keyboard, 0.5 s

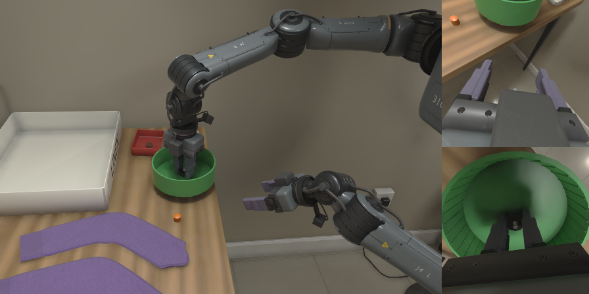R -68 607 779, 0 100 0, 86 0 -52, 25. L 126 592 676, -65 57 51, 61 0 79, 75. Base. Camera 649, 3 56 83, 100 -5 0

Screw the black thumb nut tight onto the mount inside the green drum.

R> d1 e49 x25 L> x1
